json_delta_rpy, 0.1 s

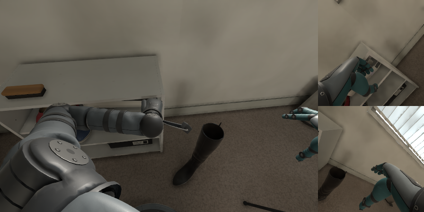R 510 -125 705, 25 18 -95, 78 55 31, 96, tips 15 -12 123, 21 106 124, 4 106 125, -13 107 122, -28 104 102. L 382 287 589, 11 28 -95, -83 -50 -24, 38, tips 15 -20 124, 21 -73 126, 4 -73 125, -12 -74 122, -28 -76 109. Camera 114 48 1073, 51 40 -76, 62 -79 0

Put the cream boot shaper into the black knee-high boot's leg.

{"right": {"position": {"x": -0.2, "y": 0.3, "z": 0.2}}, "left": {"position": {"x": -3.4, "y": 10.3, "z": -16.5}, "rotation": {"roll": 1.0, "pitch": -3.6, "yaw": 0.7}}}
